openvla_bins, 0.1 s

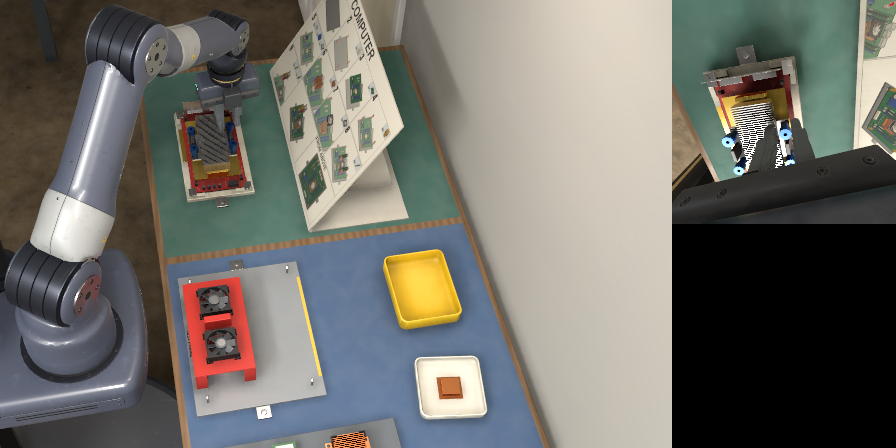R -207 -200 1867, -6 60 80, 94 -24 25, 20. Base. Camera 2269, 6 -59 -80

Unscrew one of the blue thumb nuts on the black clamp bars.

128 128 129 125 153 162 47 128 128 128
